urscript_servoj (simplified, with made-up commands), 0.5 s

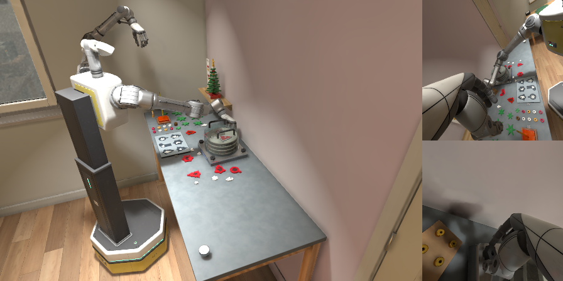R joints 58 36 -75 54 44 -92 95, 717 -428 861, -35 -15 -93, 39 -92 0, 18, tips 15 27 135, 19 73 135, 7 49 68, -11 47 60. L joints 100 76 -53 87 137 -95 -36, 567 277 1438, 1 0 -100, -4 100 0, 38, tips 14 -24 134, 25 -78 136, 7 -78 136, -11 -78 131. Torso joints 812. Base. Camera -645 -1439 1845, 64 56 -52, 64 -76 -3
right: servoj([1.0205, 0.6368, -1.3015, 0.9455, 0.7726, -1.6143, 1.6643])
right: rq_move(212)
right: set_thumb([0.015, 0.027, 0.135])
right: set_index([0.019, 0.073, 0.135])
right: set_middle([0.007, 0.049, 0.068])
right: set_ring([-0.011, 0.047, 0.060])
left: servoj([1.7385, 1.3251, -0.9264, 1.5263, 2.3856, -1.6587, -0.6222])
left: rq_move(162)
left: set_thumb([0.014, -0.024, 0.134])
left: set_index([0.025, -0.078, 0.136])
left: set_middle([0.007, -0.078, 0.136])
left: set_ring([-0.011, -0.078, 0.131])
set_torso([0.812])
set_base([0.000, 0.000, 0.0000])

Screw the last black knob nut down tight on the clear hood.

right: servoj([1.0208, 0.6348, -1.3005, 0.9408, 0.7748, -1.6176, 1.6666])
right: rq_move(179)
right: set_thumb([0.014, 0.019, 0.134])
right: set_index([0.017, 0.085, 0.135])
right: set_middle([0.007, 0.046, 0.077])
right: set_ring([-0.011, 0.045, 0.066])
left: set_middle([0.007, -0.077, 0.135])
set_base([0.000, 0.000, -0.0003])
